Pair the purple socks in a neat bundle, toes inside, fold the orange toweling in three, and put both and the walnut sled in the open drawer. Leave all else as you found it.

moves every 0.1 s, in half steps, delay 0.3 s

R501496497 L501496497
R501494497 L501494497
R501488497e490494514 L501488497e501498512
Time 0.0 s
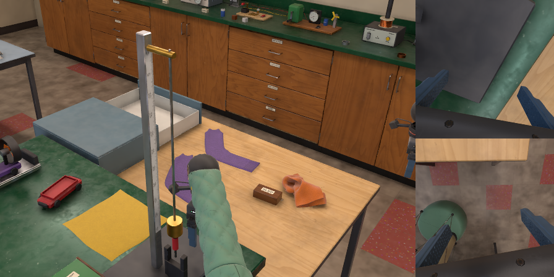C531 R680719567500600500545500589110e799646528 L500726493500600500545500589110e528686371

R502480496e490484514 L502480496e501488512
R503472498e490476514 L502472496e501480512
R502464499e489470512 L501466497e502474513
R501456497e489466512 L501458497e502468513
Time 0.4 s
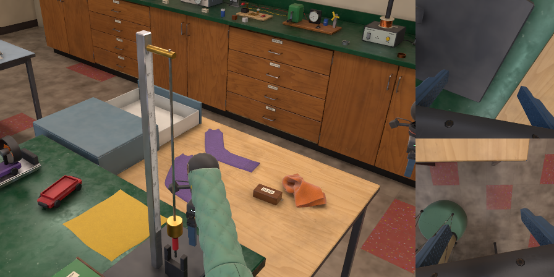C531 R680717567500600500545500589110e799644528 L500724493500600500545500589110e528684371

R501450497e489462512 L501450497e502464513
R501448497e490460514 L501448497e502462513
R502450496e490460514 L502450496e502462513
R502454496e490460514 L503454498e502464513
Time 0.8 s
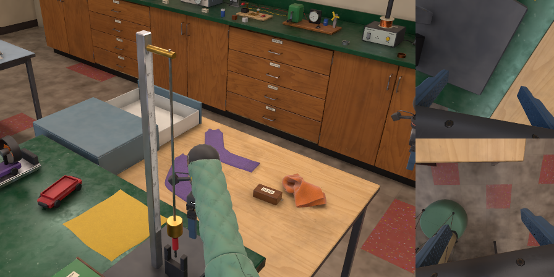C531 R680708568500600500545500589110e799636528 L499715493500600500545500589110e528676371

R501456497e490458514 L502456499e502464513
R501458497e488458515 L501458497e502464513
R501456497e490458514 L501454497e502462513
R502454496e490460514 L501454497e502464513
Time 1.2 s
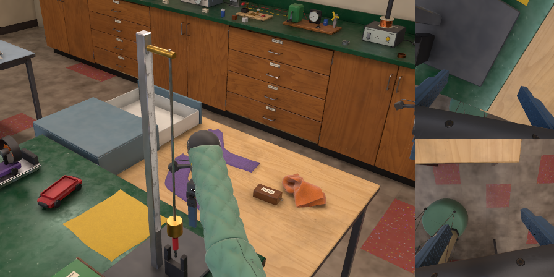C531 R680697568500600500545500589110e799627527 L500705493500600500545500589110e528667371

R502452496e490460514 L501452497e502462513
R501450497e490458514 L502452496e502462513
R501456497e488460515 L502456496e502464513
R501454497e488460515 L501454497e502464513
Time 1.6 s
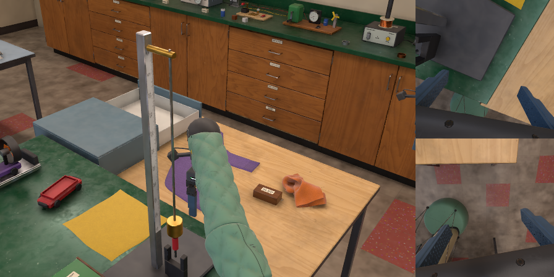C531 R680688567500600500545500589110e800617527 L499695493500600500545500589110e528657371

R502456496e488460515 L501456497e502464513
R502454496e490458514 L501454497e502462513
R502452496e488458515 L502452496e502462513
R501452497e488458515 L502452496e502462513
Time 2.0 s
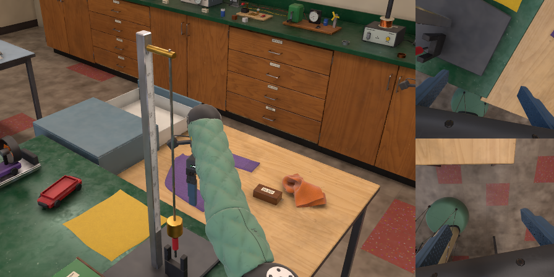C531 R680680568500600500545500589110e799608527 L500687493500600500545500589110e528648371

R501454497e488458515 L501456497e503464515
R502458496e488462515 L501458497e501466516
R501456497e488462515 L501456497e503466515
R501458497e488462515 L502458496e502466513
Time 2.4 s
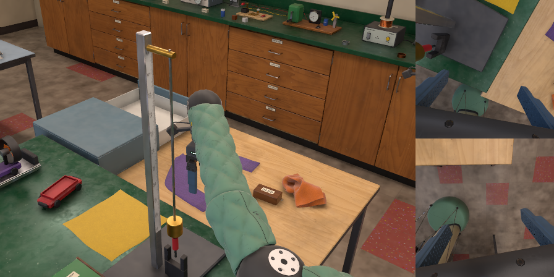C531 R680670567500600500545500589110e799599527 L500677493500600500545500589110e528639370

R502458496e488462515 L502460496e502466513
R502454496e488462515 L502456496e501466516
R502456496e488462515 L502456496e501466516
R502460496e488464518 L501460497e501468516
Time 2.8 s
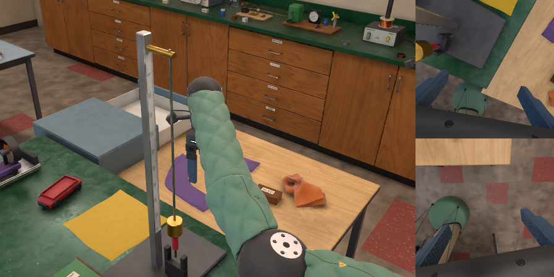C531 R680662567500600500545500589110e800590527 L500669493500600500545500589110e528630370

R501456497e488460518 L501456497e501464516
R501452497e487458516 L501452497e501460516
R502456496e487460516 L502456496e503464515
R502464496e488464518 L501464494e500470514
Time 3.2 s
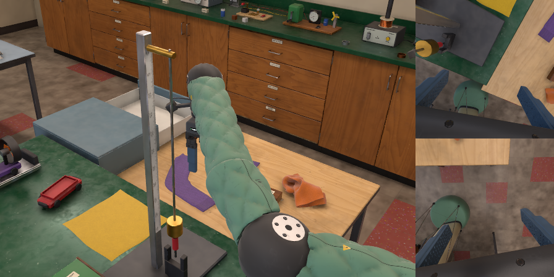C531 R680653568500600500545500589110e800581527 L500660494500600500545500589110e528621370

R501470497e486466519 L502470496e500474514
R501478497e486478519 L501480497e501484516
Re487492516 L501488497
hold
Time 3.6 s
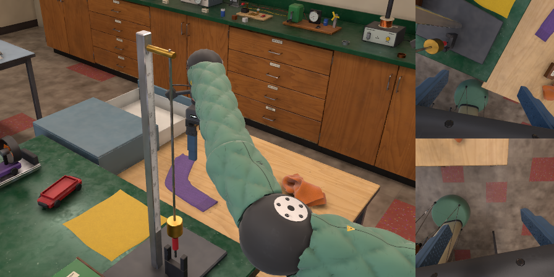C531 R680645567500600500545500589110e800572528 L500652493500600500545500589110e528613370

hold
hold
R502494496
hold
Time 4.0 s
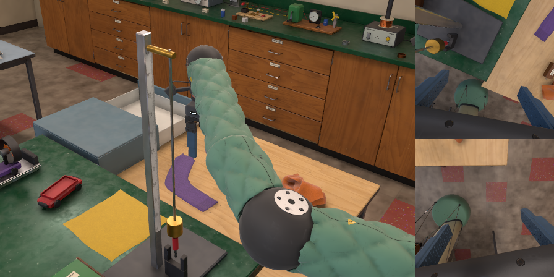C531 R680645568500600500545500589110e799571528 L499652494500600500545500589110e528612370

hold
R501498497500502500500
R502504499498504501500e491514523
R502510499498508501500e493522529
R502514499498510501500e495530532
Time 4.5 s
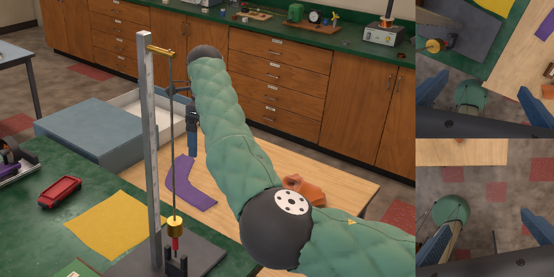C531 R680645568500600499546501589110e799571528 L499651493500600500545500589110e528612370

R502520499497512502500e496536537
R499524498497516502500e496544541 L502498496
R496530498494518502500e494548545
R493534497494520502500e492556549
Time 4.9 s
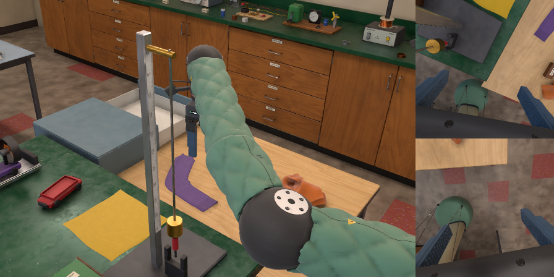C531 R680648568499600498552503586110e801577531 L500651494500600500545500589110e528612370

R492538498494522502500e491562552
R489540495494522502500e489568553
R484546491493524500500e484574556
R478548488493526500500e479580559
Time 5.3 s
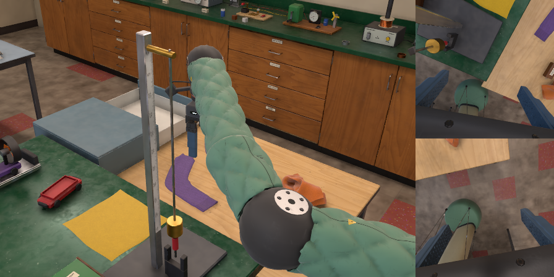C531 R678656569497600493564507576110e802587538 L500652494500600500545500589110e528612370

R472548487493526500500e473582561
R467548483492526498500e467582563
R463550481493526497500e460584563
R457548478493526497500e453584563
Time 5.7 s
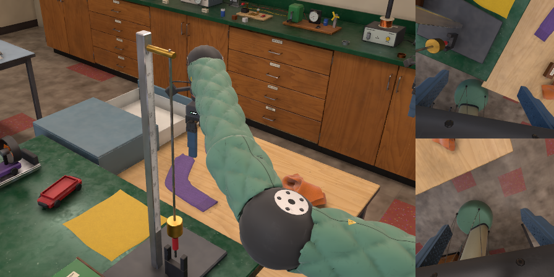C531 R673668567495599488578512562110e800603547 L500651494500600500545500589110e528612370

R452546474495526496500e446582563
R450544471495526496500e439582560
R446542466497526495500e435576558
R442536464497524495500e427570556
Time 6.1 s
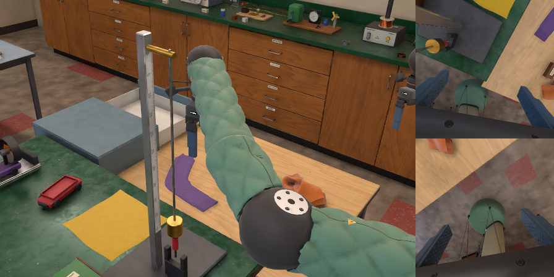C531 R662680563495599484590512542110e793619559 L500652494500600500545500589110e528612370

R438532462498522494500e421562555
R437530460500524493500e416558554
R441526458501522494500e415550545
R441520458502520496500
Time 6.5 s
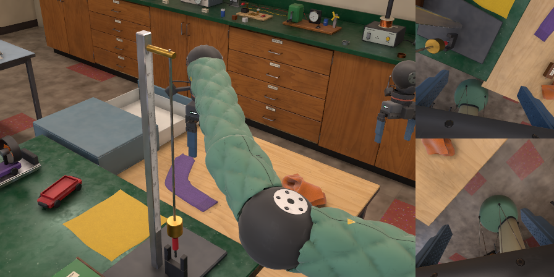C531 R651688556496598483596509527110e780633570 L500651493500600500545500589110e528612370

R442518457504520495500
R444514456506520494500e408534535 Le503506522
R447510456507520496500e410524531
R443506454508520497500e405518530
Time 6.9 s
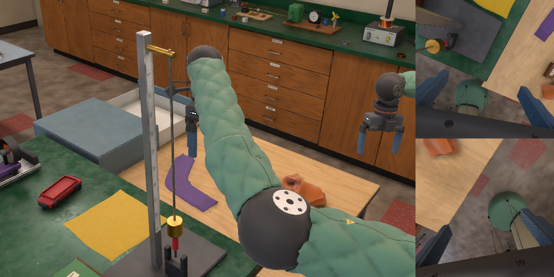C531 R636695547498599485600503509110e763643578 L499652493500600500545500589110e528612370

R448506455508518497500e408512525
R458504463508516497500e421508519
R463500467508514497500e423506515
R466500467506512498500e432502514
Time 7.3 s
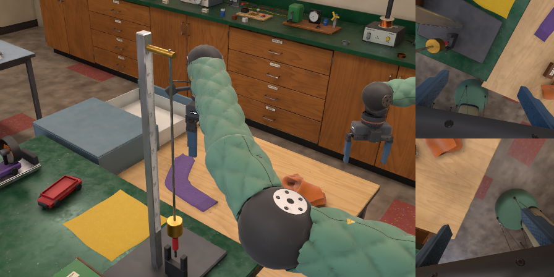C531 R625697539499599490600501496110e746646584 L499652494500600500545500589110e528611370

R470500469507512500500e435498510
R473498474507510500500e443500509
R478496478506508501500e450500504
R482496481504508499500e458500506
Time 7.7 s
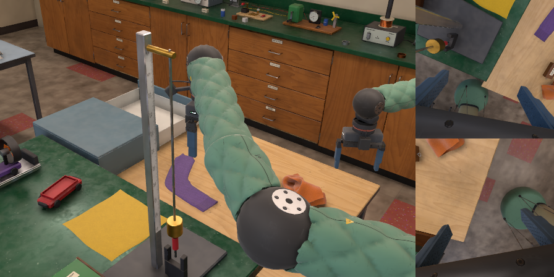C531 R618698533500600495599499486110e733646587 L500652493500600500545500589110e528611370

R487496484504506499500e464500504
R492496488503504501500e469500501
R496494493
hold
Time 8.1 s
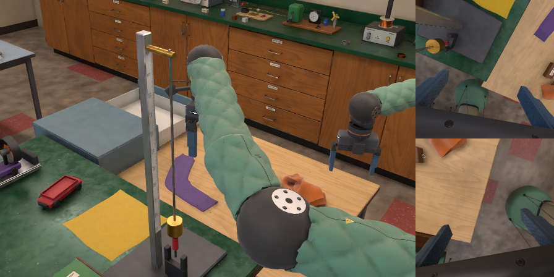C531 R613698529500600499598500481110e725645588 L500652493500600500545500589110e528611370

hold
R502498496502500499500
hold
hold
B500499500
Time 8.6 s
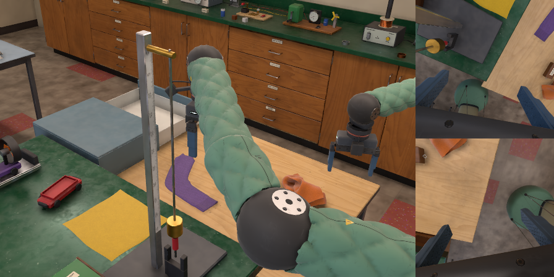C531 R613697529500600500598500480110e724644588 L500651494500600500545500589110e528611370

R501496497 B499496501
B499493503
B498491504
B497488505
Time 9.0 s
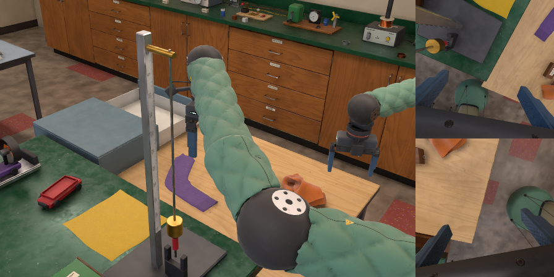C531 R613697529500600500598500480110e724644588 L500652494500600500545500589110e528611370

B497485507
B497483508
B496480508
B495477509
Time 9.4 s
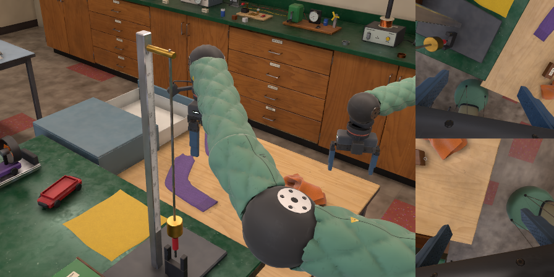C531 R614697532500600500598500481110e724644593 L501651495500600500544500590110e532611372

B495475511
B495472512
B494469513
B493466514
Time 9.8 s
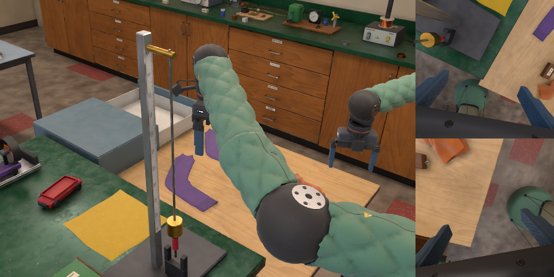C531 R615697537500600500599500484110e725644601 L504652496500600500541500591110e538611375

B493465515
B493462516
B493461516
B492459517
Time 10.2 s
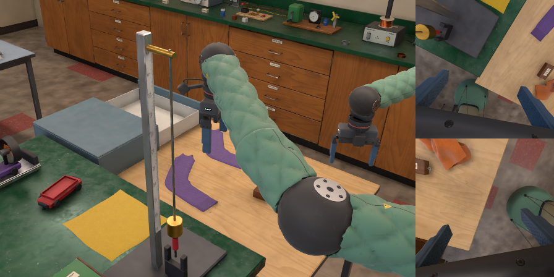C531 R618697544500600500599500488110e724644614 L509652500500600500538500593110e548611379

B491457519
B491455519
B491453520
B491452520
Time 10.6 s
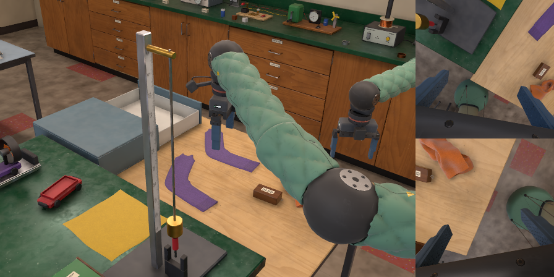C531 R621697554500600500600500493110e723644629 L514652504500600500533500594110e560611386

B491449521
B491448522
B490449522
B490447523
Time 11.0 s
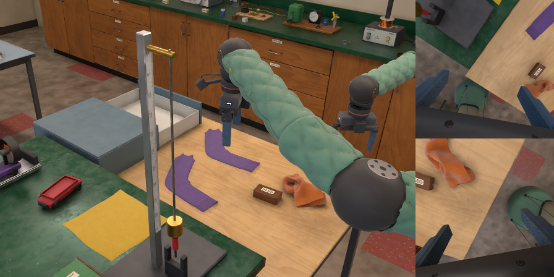C531 R624697566500600500600500499110e721644648 L520651509500600500527500596110e573611394

B490447523
B489444523
B490445523
B490445523
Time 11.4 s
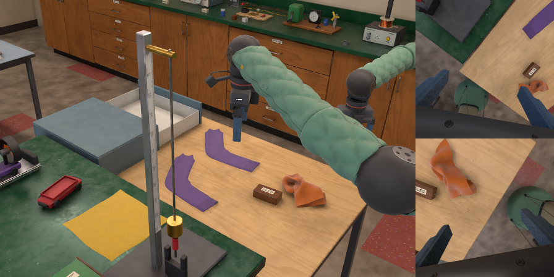C531 R626697580500600500600500507110e717644667 L527651515500600500519500598110e587611404

B490445523
B490444524
B489444524
B489443524
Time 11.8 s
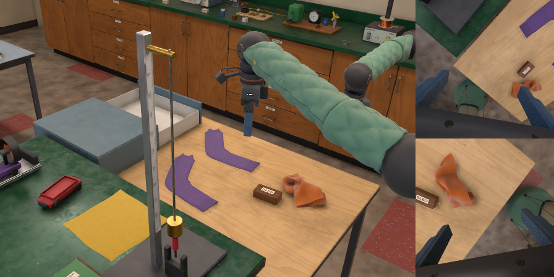C531 R628697593500600500599500513110e712644688 L532652523500600500514500599110e601611416

B490445523
B490445523
B490445523
B490447522
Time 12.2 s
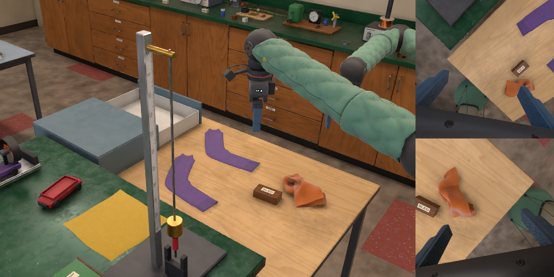C531 R628697607500600500598500520110e706644708 L538651530500600500506500600110e614611429

B490447522
B490448523
B491451521
B491451520
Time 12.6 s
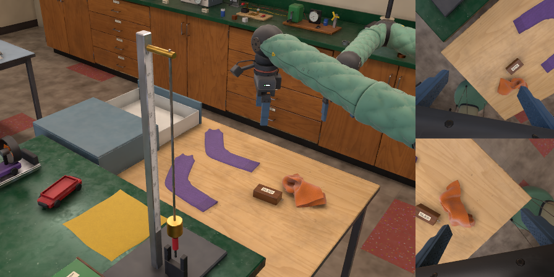C531 R627697621500600500596500527110e698644727 L543652538500600500499500600110e626611442

B491452520
B491454520
B491455519
B492458518
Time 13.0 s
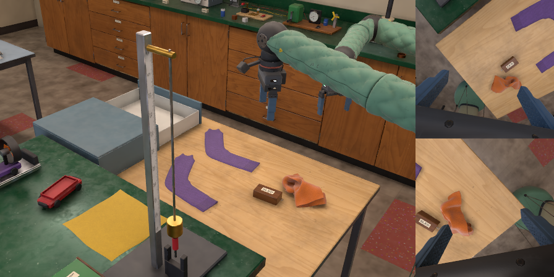C531 R626697634500600500594500533110e689644743 L547651545500600500493500600110e636611455

B492459518
B493461517
B493463515
B493465514
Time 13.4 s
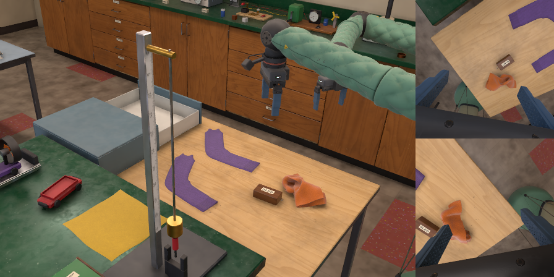C531 R623697646500600500592500539110e681644758 L551651552500600500486500599110e645611466

B494468514
B494470513
B495473511
B495476511
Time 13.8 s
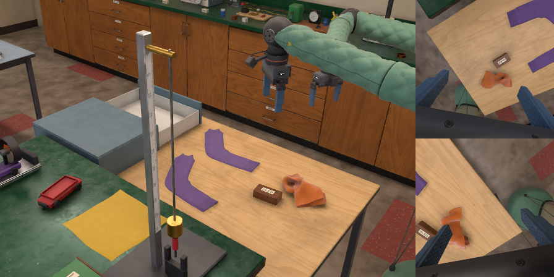C531 R622697654500600500590500543110e674644769 L553652558500600500482500598110e651611476

B496478510
B496480508
B496482507
B497486506
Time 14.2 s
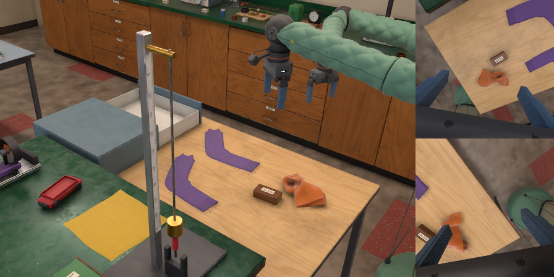C531 R620697660500600500589500546110e668644776 L554652561500600500479500598110e655611483

B498489505
B498491504
B499494503
B500497502
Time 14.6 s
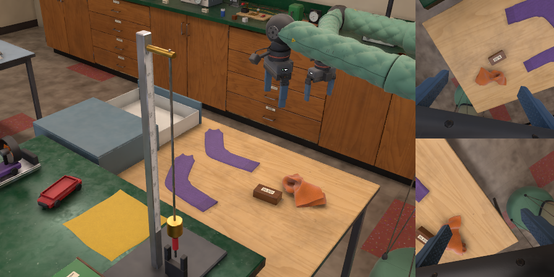C531 R619697665500600500588500548110e665644781 L555651564500600500477500597110e657611488

hold
B500497501
B501494502
B501492503
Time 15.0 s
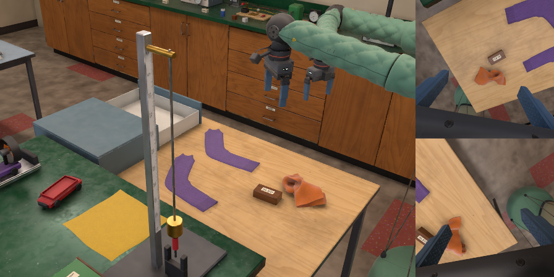C531 R618697665500600500587500549110e664644782 L555652565500600500476500597110e658611489

B502489504
B503486506
B503483507
B503480508
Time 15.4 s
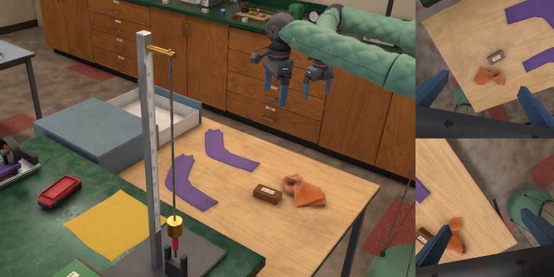C531 R617697667500600500587500549110e662644785 L555651566500600500476500597110e657611492

B504477509
B505475509
B505472510
B505469512
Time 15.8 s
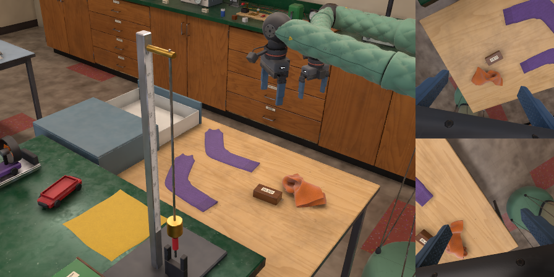C531 R612697671500600500586500551110e654644790 L553652568500600500473500596110e657611497

B506467513
B506465514
B506463515
B507460515
